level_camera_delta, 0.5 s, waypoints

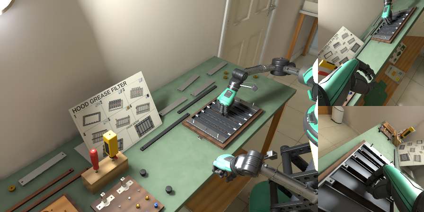R 372 962 1151, 1 100 3, -69 3 -73, 0, tips 14 40 124, 23 53 125, 7 53 125, -10 43 56, -22 42 51. L 256 836 637, 0 100 0, 41 0 -91, 8, tips 15 -35 124, 24 -58 125, 6 -59 125, -10 -40 66, -22 -39 59. Base. Camera 991, 1 62 78, 100 -1 0

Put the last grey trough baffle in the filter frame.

R500500500500500500505t500497500i500504500m500504500r500499500l500500500 L500500500500500500499t500500500i501500500m500500500r500500500l500500500 B500500500
